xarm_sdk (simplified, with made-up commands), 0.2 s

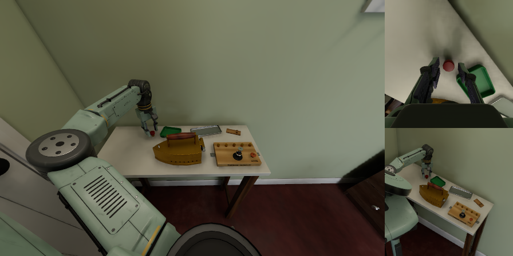R 643 435 42, 0 0 -100, 92 -38 0, 42. Base. Camera 234 31 521, 70 28 -66, 37 -93 0
arm.set_servo_cartesian([643.0, 435.4, 42.2, 179.9, 0.0, 67.5])
arm.set_gripper_position(294)
base.move(0.0, 0.0, 0.0)

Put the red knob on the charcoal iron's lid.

arm.set_servo_cartesian([642.9, 435.3, 38.1, 179.9, -0.1, 67.5])
base.move(0.1, 0.1, 0.0)
